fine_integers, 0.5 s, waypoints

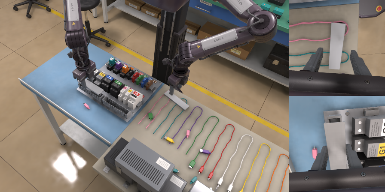R 539 -113 887, 0 0 -100, -100 0 0, 36. L 296 269 882, 0 0 -100, -99 17 0, 57. Base. Camera 1030 537 1813, -51 -32 -80, -57 82 4
53882,-11273,88706,22200,-22212,-41,3599,29614,26928,88155,-20237,24014,-24,5667,0,0,0

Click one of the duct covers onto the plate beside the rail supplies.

53876,-11346,88698,22203,-22228,-46,0,29653,27431,88099,-20225,24002,-3,5667,2,-12,-2
